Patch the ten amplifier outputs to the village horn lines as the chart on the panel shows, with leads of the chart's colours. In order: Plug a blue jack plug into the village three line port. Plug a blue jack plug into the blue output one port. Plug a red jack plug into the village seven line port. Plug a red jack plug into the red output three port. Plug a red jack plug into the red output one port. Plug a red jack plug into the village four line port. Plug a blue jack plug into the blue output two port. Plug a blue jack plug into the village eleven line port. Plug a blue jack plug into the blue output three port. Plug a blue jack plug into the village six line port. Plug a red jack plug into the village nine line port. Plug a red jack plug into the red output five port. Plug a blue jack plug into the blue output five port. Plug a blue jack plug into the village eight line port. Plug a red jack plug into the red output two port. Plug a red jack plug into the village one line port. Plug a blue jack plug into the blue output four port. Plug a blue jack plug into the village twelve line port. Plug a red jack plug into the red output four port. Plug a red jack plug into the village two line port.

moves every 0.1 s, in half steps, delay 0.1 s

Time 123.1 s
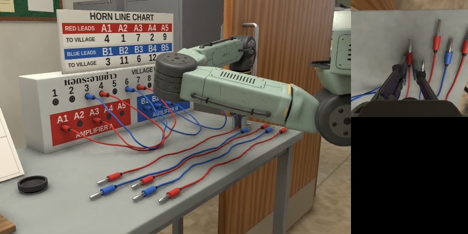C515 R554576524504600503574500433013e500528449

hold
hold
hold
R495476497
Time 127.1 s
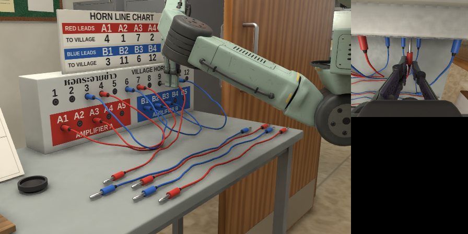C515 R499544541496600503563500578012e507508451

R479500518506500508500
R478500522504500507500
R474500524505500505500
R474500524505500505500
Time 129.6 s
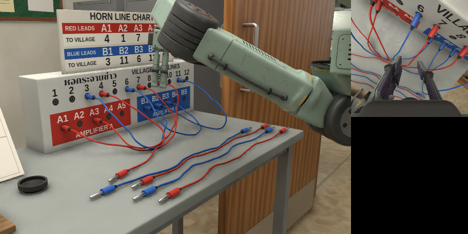C515 R490539509490599502517499598038e506502423

R477508410499460498500
R479508408499460498500
R478508410499460498500
R477512408499458498500e522500425
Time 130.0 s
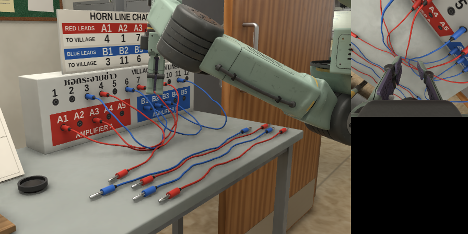C515 R485540490491600500489499599038e506505407

R478514410499460498500e526500428
R480516413499462498500e527504430
R478520410500460498500e527510430
R477524410500460498500e529512431
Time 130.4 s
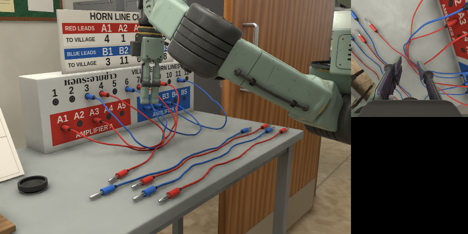C515 R481543472493600497461500592038e511506392

R477530410500460498500e531514433
R478538410500460498500e532518436
R480544413500460498500e533520438
R480552411500462498500e535524441
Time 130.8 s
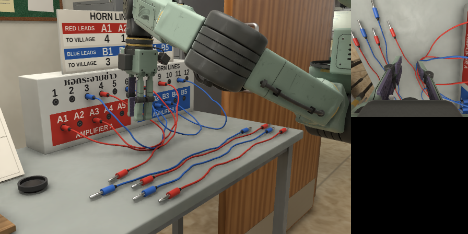C515 R477550453495600496437499577038e518509378

R481558415500464498500e531526448
R485560433500470498500
R489556452500478500500
R494544474500488500500
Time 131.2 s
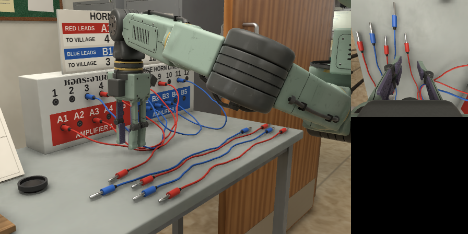C515 R474561439497600496421500562038e525514367

R498530489
R499514498
hold
R500500500
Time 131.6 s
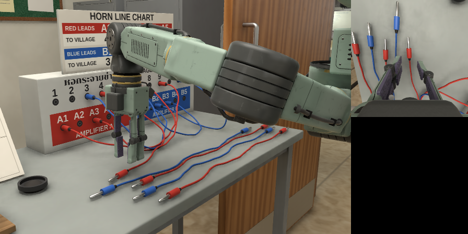C515 R473567435497600496418500557038e526518364

hold
R500502500500498500484
R499508498498494500500
R495516495498490500500
R495520495500492502500
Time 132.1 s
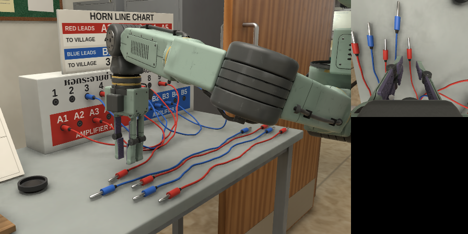C515 R473569435497600495417501555029e525518364

R497522497500494502500
R500528498e500506498
R500534500e499510498
R500526500e499510498
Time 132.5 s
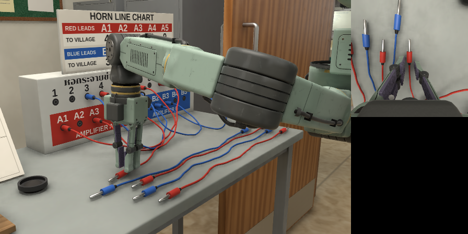C515 R472573435497600495415500552022e525520364

Re498504500
hold
R500500500500500500478
hold
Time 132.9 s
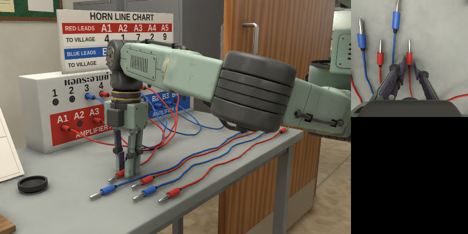C515 R472576435497600495415500552022e525521363

hold
hold
hold
hold
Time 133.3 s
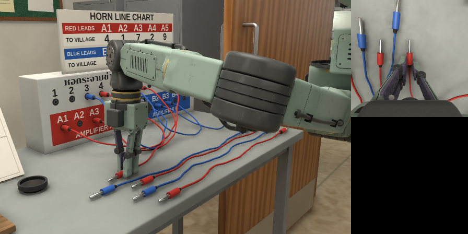C515 R472576435497600495415500552013e525521363

hold
hold
hold
hold
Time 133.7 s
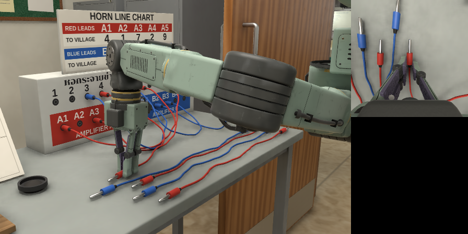C515 R472576435497600495415500552012e525521363

R505478512
R511454523500504500500
R508428535501516502500
R502414542503528503500e491464527
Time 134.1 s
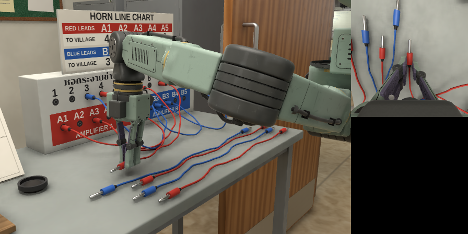C515 R473570438496600495416500554012e525519365

R498414549503536503500
R496422550503540505500
R496436550505540505500
R496446549505540503500
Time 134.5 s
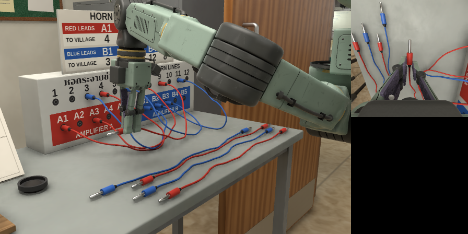C515 R473555446493600498430497571012e522513371

R496454550505542503500e480492530
R496462552505542503500e480494530
R496472552507540504500e481498528
R496478550507540504500e479506528
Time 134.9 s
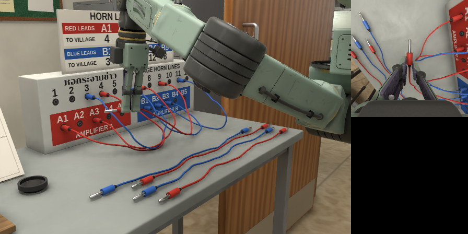C515 R472544458491599505456492590012e517511377

R496484549507540504500
R498486551506540501500
R496490550506540501500
R496490550508540502500
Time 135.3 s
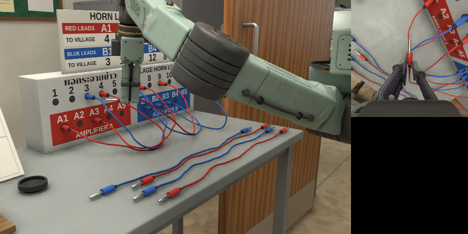C515 R471541467491599511480487597012e513513383

R496492550508540502500
R498492551508540500500e479510534
R498496551506540499500
R498498549506540499500
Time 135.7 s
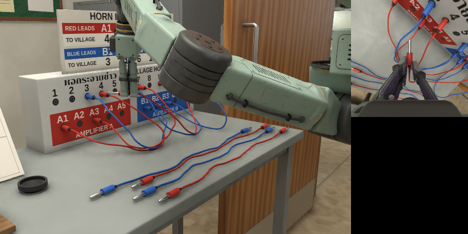C515 R471539479496598519512482598012e508516391

R496498549506540499500
R496500550506540499500
R498502551507540498500
R498508551507540498500e482514547
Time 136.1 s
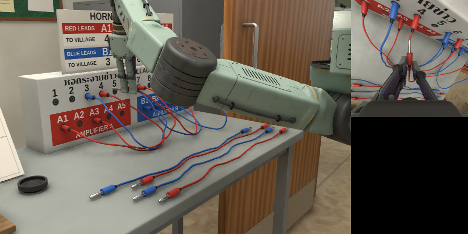C515 R470539489503597523539477589012e503519400

R498518549507538498500e485516544
R500532549507536498500e486520540
R504558544504524499500e485536529
R508578535502510500500e487544511
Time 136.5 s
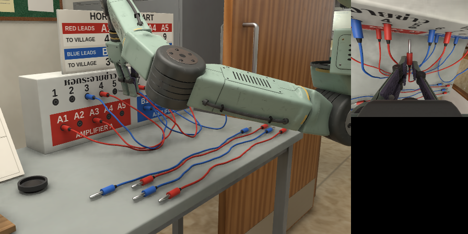C515 R470544499512596525560473575012e500522409

R510584527e489550503
R507572522e495538497
R504554515
R504534509
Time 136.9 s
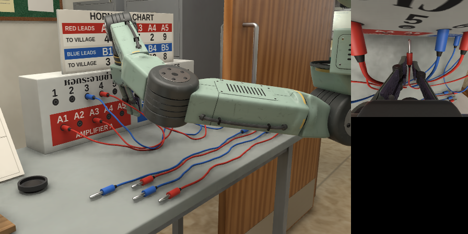C515 R471560505512596525562473573012e498531411

hold
R502506500
R500500500
hold
hold
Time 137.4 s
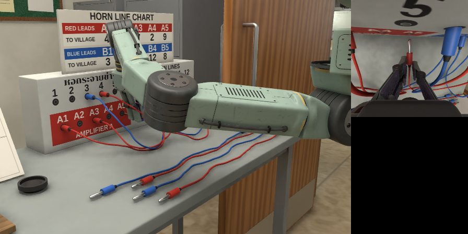C515 R472563505512596526562473573012e497534411

R492500506
R485498513500502498500
R482500514502500500500
R487500511504498507500
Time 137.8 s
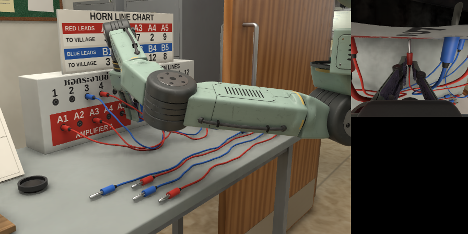C515 R470563507513596526562472573012e497534413

R489502510511494515500
R489500510516494518500
R487498511515494516500
R479496518512496511500
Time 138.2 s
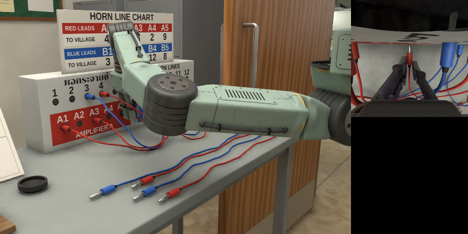C515 R468563508504595532562473573012e497535410

R474498523506498508500e497498512
R473500526e498496518
R478500522e499496512
hold
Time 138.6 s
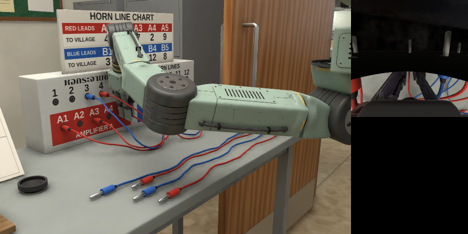C515 R464563511500594534562473573012e497535411

hold
hold
R495500505
R500500502505500503510
R502500500
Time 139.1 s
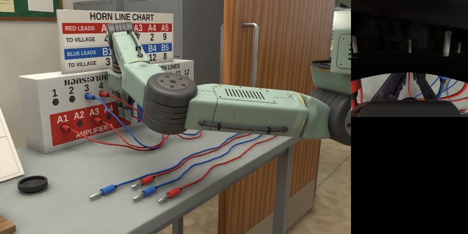C515 R464563511500594535562473573012e497535411

hold
R500500502501500502500
hold
hold
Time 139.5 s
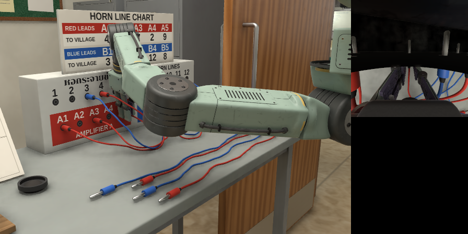C515 R464563512499593536562472573021e497535410

R500496498
R500476492
R497454485
R495430476e505464497
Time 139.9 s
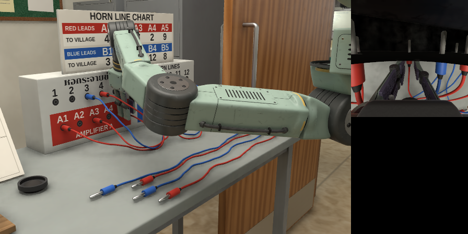C515 R464560511499593536562472573022e497535410

R498418473e507456498
R510420476498508500500e509454498
R525428481496516499500e507462504
R547452491494526501500e504474507
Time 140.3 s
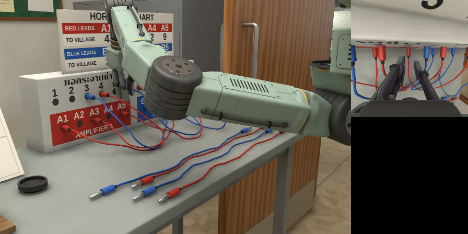C515 R464546506499593536564473572022e499527409

R564476499493534502516e502486507
R571492505493538502500e500494508
R571498505491538502500e500496510
R571502505491538502500e499498512
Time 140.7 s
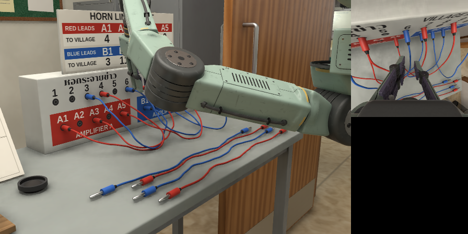C515 R478539505506595531580477555022e499523410

R571502503493540502500e503486505
R569504502493538502500e506476499
R571506503493538504500e505478505
R571512505493538504500e499496512
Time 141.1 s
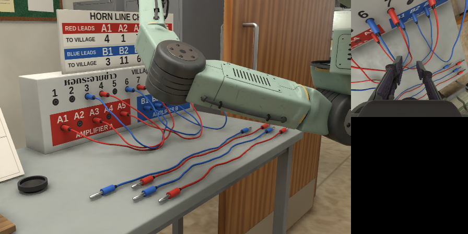C515 R491540506511596524592481535034e500520411

R571514505495538505500e498500518
R569514502495538505500e498502518
R571514503495538505500e497502520
R571516503495538505500e500494518
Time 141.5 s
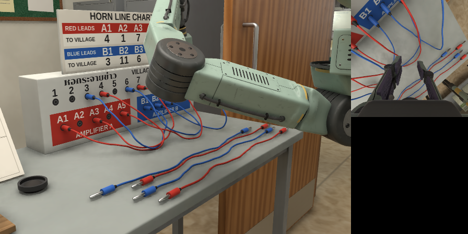C515 R507543507512598516599487506038e500520414

R571518505495538505500e505476514
R571520503497538505500e506476516
R571522503497538505500e501490521
R571526503496538507500e497502530
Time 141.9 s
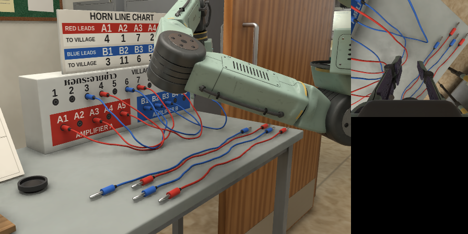C515 R522547508511599510598491480038e500516417

R571528505498538508500e496504532
R571532505499538506500
R571536505499538506500
R571542505499536506500
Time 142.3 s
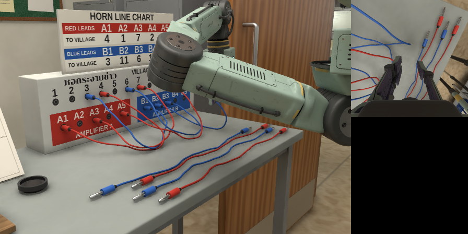C515 R537553509508600505589495455038e500517424

R567546504500536508500
R553546503501528506500
R543546502501522504500e498514526
R524538502500512500500e499510514
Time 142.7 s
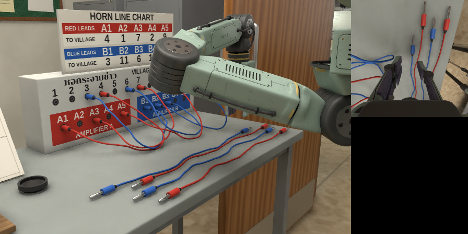C515 R549562510504600504576500435038e499520432

R510528500500506500500
R502514500
R500506500
hold
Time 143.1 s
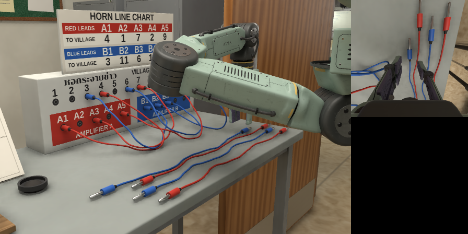C515 R551567510503600504574500432038e499521434

hold
R500516502500498500484
R499532504500496500500
R500538502
R500530500
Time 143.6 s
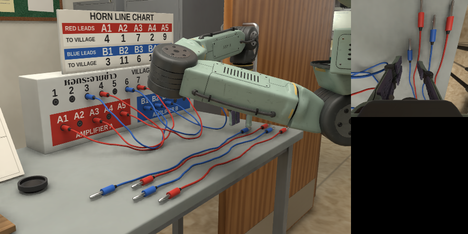C515 R551571510503600503575500433035e498523435

R500516500
R500506500
R500500502
R500502502
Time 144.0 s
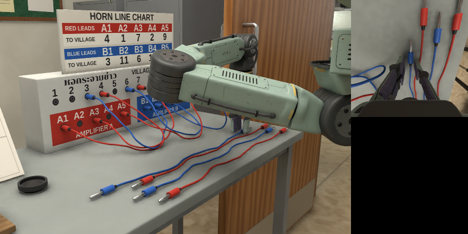C515 R551575510503600504575500434022e498525435

R500506502
R500510500
R500508500
hold
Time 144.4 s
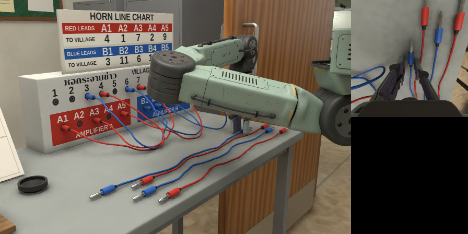C515 R551576510503600504575500434022e498526435

hold
R500500500500500500478
hold
hold
hold
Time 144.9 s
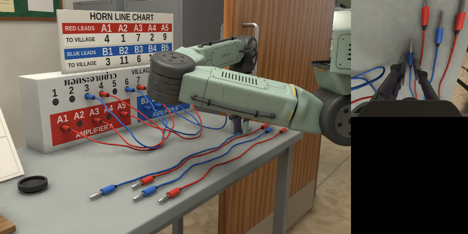C515 R551576510503600504575500434016e498526435

hold
hold
hold
hold
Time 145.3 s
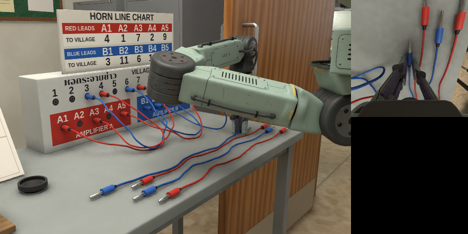C515 R551576510503600504575500434013e498526435

hold
hold
R494474499500498500500e502482490
R490446500502494500500e507468489
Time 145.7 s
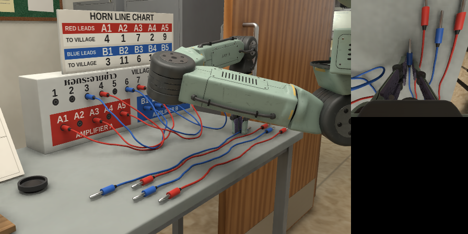C515 R551576510503600504575500434012e498526435

R486426515501482502500e512456503
R483422537503468503500e518446519
R481426551503460505500
R481434553503460505500
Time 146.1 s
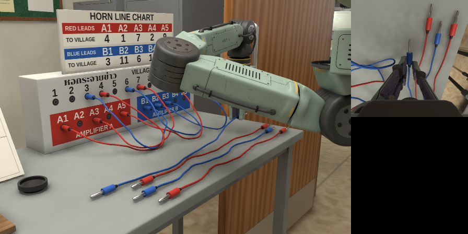C515 R548563514502600505582502443012e500518435

R481444553502460507500
R483454552502460507500
R483460552502460507500e520478544
R481464551502460507500e517490547
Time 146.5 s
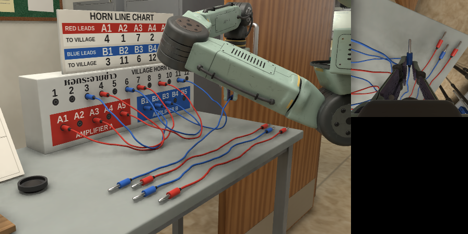C515 R545552523497600506594505465012e505508443

R481472553502460507500
R481476553502458507500
R481478551502458507500
R481482551502460507500e526488547
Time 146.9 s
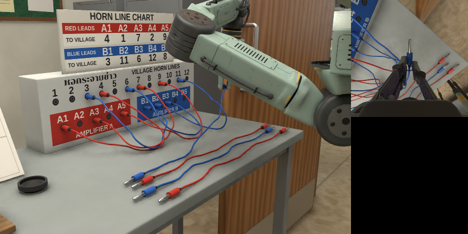C515 R541545535490599505599510498012e509504452

R481484551500462508500e523502557
R481486551498460508500
R481488551498460508500
R481488551501460506500
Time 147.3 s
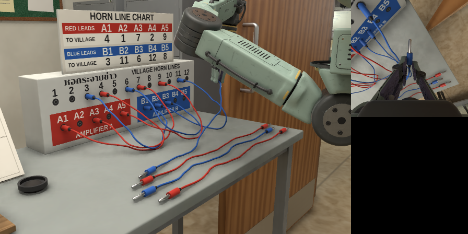C515 R537541544485599502597514522012e514503463

R481492551499460506500
R482494549499460506500
R483498552498460508500
R481502551498460508500
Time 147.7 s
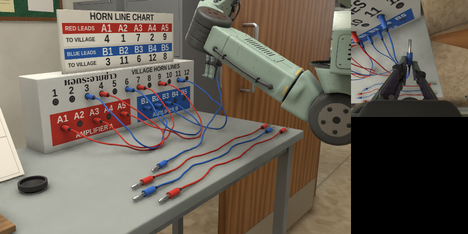C515 R533539556482598494584519552012e522502475

R480516549497462505500
R478534542497466505500
R476562523499478504500e506526524
R476582505500490502500e479526495
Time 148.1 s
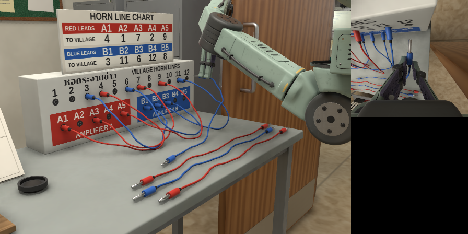C515 R529542566481597486566523572012e531506487

R477584492e465522481
R482574491e469520482
R487554493
R493534496
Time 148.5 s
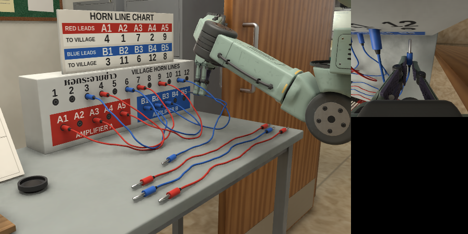C515 R524558566480597485562524574012e526510486

R496514499
hold
hold
R492500506
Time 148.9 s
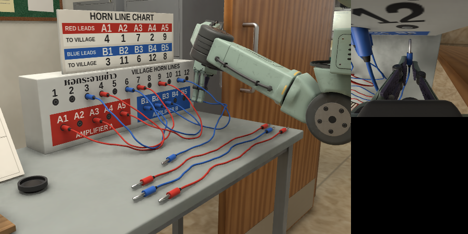C515 R523563565481597485562524574012e525512485

R487498513500498500500
R484500515503500505500
R487500511508502510500
R490500508515506516500
